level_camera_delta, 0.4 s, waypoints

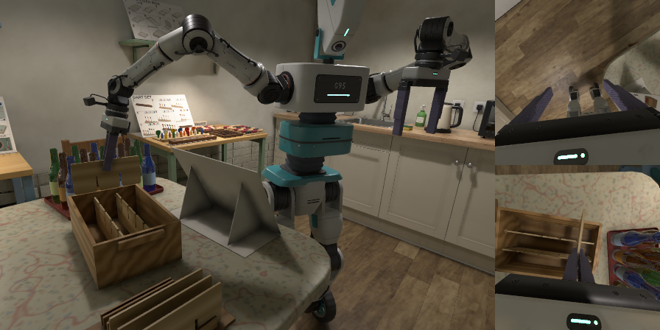R -447 290 901, -20 97 -16, -63 0 78, 4. L 477 121 813, 0 100 0, -92 0 -40, 128. Base. Camera 1250, 1 28 96, 100 -4 0

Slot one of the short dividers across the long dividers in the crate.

R499583500500500500496 B500500500
